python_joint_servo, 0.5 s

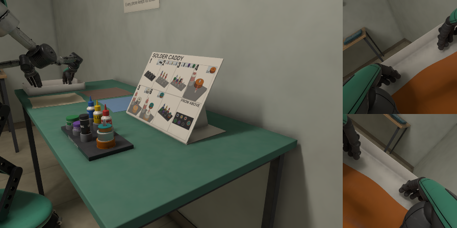R joints 40 14 -25 56 64 -59 -54, 592 -101 27, 4 16 -99, 56 81 16, 88, tips 15 -5 124, 21 99 126, 4 98 125, -13 99 122, -28 97 106. L joints 21 3 -54 89 -30 -92 97, 465 1 27, 25 -5 -97, -71 -68 -15, 87, tips 15 4 124, 21 -98 126, 4 -98 126, -13 -99 122, -28 -97 106. Torso joints 349. Base. Camera -768 -1176 334, 92 25 -30, 26 -97 0
right.servo_j([0.689, 0.249, -0.441, 0.981, 1.118, -1.026, -0.943])
right.gripper.move(0.088)
right.move_thumb(0.015, -0.005, 0.124)
right.move_index(0.021, 0.099, 0.126)
right.move_middle(0.004, 0.098, 0.125)
right.move_ring(-0.013, 0.099, 0.122)
right.move_little(-0.028, 0.097, 0.106)
left.servo_j([0.369, 0.048, -0.935, 1.546, -0.516, -1.597, 1.693])
left.gripper.move(0.087)
left.move_thumb(0.015, 0.004, 0.124)
left.move_index(0.021, -0.098, 0.126)
left.move_middle(0.004, -0.098, 0.126)
left.move_ring(-0.013, -0.099, 0.122)
left.move_little(-0.028, -0.097, 0.106)
torso.move(0.349)
base.move(0.000, 0.000, 0.000)

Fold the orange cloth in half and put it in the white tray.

right.servo_j([0.748, 0.207, -0.454, 0.922, 1.103, -1.024, -0.931])
right.gripper.move(0.077)
right.move_thumb(0.015, 0.000, 0.124)
right.move_index(0.021, 0.092, 0.126)
right.move_middle(0.004, 0.091, 0.125)
right.move_ring(-0.013, 0.093, 0.122)
right.move_little(-0.027, 0.092, 0.108)
left.servo_j([0.385, 0.079, -0.896, 1.584, -0.488, -1.597, 1.647])
left.gripper.move(0.075)
left.move_thumb(0.015, -0.003, 0.125)
left.move_index(0.021, -0.092, 0.126)
left.move_middle(0.004, -0.092, 0.126)
left.move_ring(-0.013, -0.092, 0.122)
left.move_little(-0.028, -0.092, 0.108)
